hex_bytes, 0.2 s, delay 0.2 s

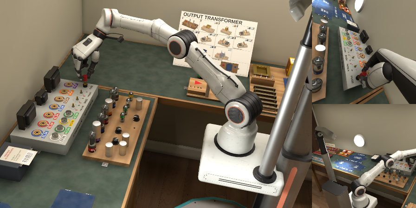R -238 1040 1636, -3 100 -4, -77 -5 -64, 3, tips 18 53 176, 22 89 177, 9 64 89, -14 61 80, -31 60 72. Base. Camera 1152, 5 58 81, 100 -9 0

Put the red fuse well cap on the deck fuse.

8007FE81B800800800FF2800800800800800800800800800800800800800800800800800800
